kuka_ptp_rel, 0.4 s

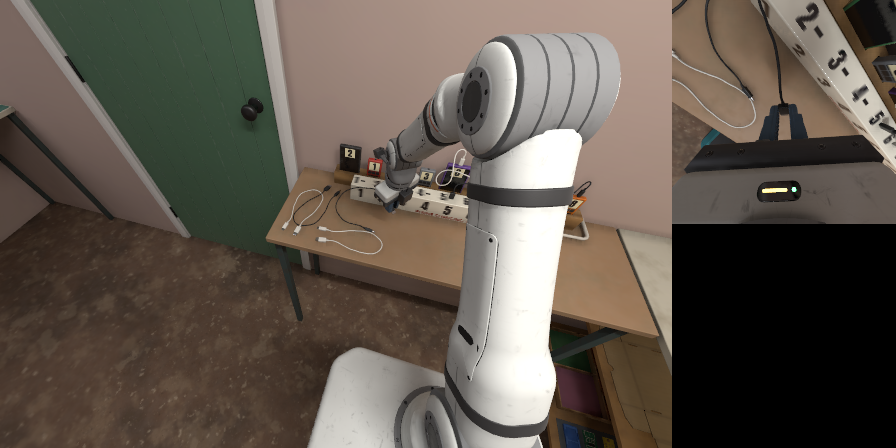R joints -21 30 110 -7 29 -25, 569 181 98, 19 1 -98, 77 -61 15, 14. Torso joints 480. Base. Camera -4 172 705, 59 19 -78, 30 -95 0

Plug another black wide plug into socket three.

PTP_REL {A1 3.34, A2 -3.90, A3 6.31, A4 8.51, A5 -14.68, A6 3.06}
GRIP(7.8)
